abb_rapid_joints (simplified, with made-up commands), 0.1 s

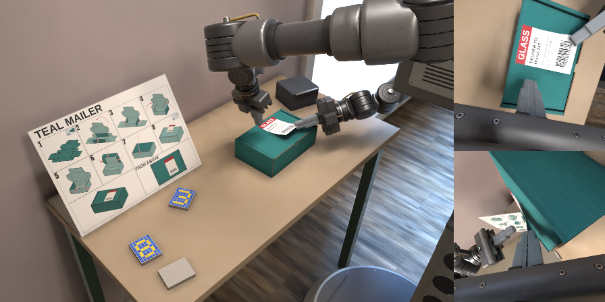R joints 18 29 -81 92 22 -5 139, 439 -18 98, 64 72 -27, -41 2 -91, 0. L joints 73 17 -104 76 -56 4 56, 521 85 130, -11 -31 -95, -99 4 10, 0. Torso joints 925. Camera -104 973 875, 51 -60 -62, -76 -65 0
T_ROB_R: MoveAbsJ [18.2,29.1,-80.9,92.3,22.5,-4.8,139.3], v10, fine, tool0;
T_ROB_R: g_MoveTo 0.0;
T_ROB_L: MoveAbsJ [73.2,17.5,-104.2,75.8,-55.6,3.9,56.3], v10, fine, tool0;
T_ROB_L: g_MoveTo 0.0;
Set_torso [924.7];

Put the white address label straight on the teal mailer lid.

T_ROB_R: MoveAbsJ [18.5,29.3,-80.7,92.5,20.9,-6.1,141.0], v40, fine, tool0;
T_ROB_R: g_MoveTo 0.3;
T_ROB_L: MoveAbsJ [73.2,17.5,-104.2,75.9,-55.6,3.9,56.4], v10, fine, tool0;
